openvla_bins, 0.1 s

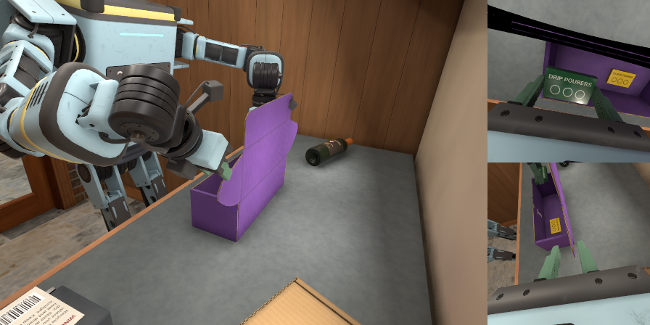R -50 14 505, 30 39 87, 88 23 -41, 32. L 56 -58 875, -3 91 41, -45 35 -82, 83. Base. Camera 450, 3 -91 -41

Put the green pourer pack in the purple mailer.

128 128 128 128 128 128 74 123 145 124 128 128 128 187 128 128 128
